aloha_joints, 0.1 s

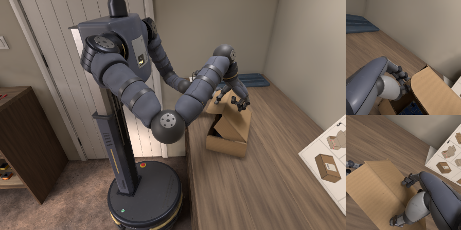R joints 58 30 -53 109 54 -98 56, 503 -82 1035, -30 10 -95, 95 13 -29, 85, tips 15 -3 125, 24 97 125, 7 97 125, -10 40 66, -21 39 60. L joints 14 22 -57 118 -41 -78 143, 508 53 968, 76 -50 -42, -54 -84 0, 2, tips 15 -37 125, 24 -55 126, 7 -53 125, -10 -43 56, -22 -41 51. Torso joints 771. Base. Camera 442 -782 1439, -20 81 -55, 98 21 -5
[0.245, 0.385, -0.999, 2.061, -0.710, -1.356, 2.496, 0.02, 0.015, -0.037, 0.125, 0.024, -0.055, 0.126, 0.007, -0.053, 0.125, -0.010, -0.043, 0.056, -0.022, -0.041, 0.051, 1.005, 0.529, -0.928, 1.896, 0.946, -1.706, 0.979, 0.88, 0.015, -0.003, 0.125, 0.024, 0.097, 0.125, 0.007, 0.097, 0.125, -0.010, 0.040, 0.066, -0.021, 0.039, 0.060, 0.771, 0.000, 0.000, 0.000]

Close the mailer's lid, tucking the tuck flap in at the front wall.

[0.244, 0.387, -0.999, 2.065, -0.710, -1.355, 2.494, 0.08, 0.015, -0.033, 0.125, 0.024, -0.059, 0.126, 0.008, -0.057, 0.125, -0.010, -0.043, 0.056, -0.021, -0.041, 0.052, 1.005, 0.529, -0.928, 1.896, 0.946, -1.706, 0.979, 0.88, 0.015, -0.003, 0.125, 0.023, 0.097, 0.125, 0.007, 0.096, 0.125, -0.010, 0.040, 0.066, -0.021, 0.039, 0.060, 0.771, 0.000, 0.000, 0.000]
